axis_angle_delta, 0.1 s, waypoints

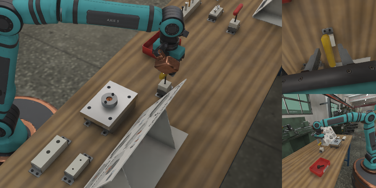R 490 586 116, 0 0 -100, 92 39 0, 46. Camera 1228 -81 1041, -55 41 -73, 58 82 2

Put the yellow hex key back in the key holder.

position: -1.0 -1.3 4.4; rotation: 0.22 0.38 -0.90 0.6
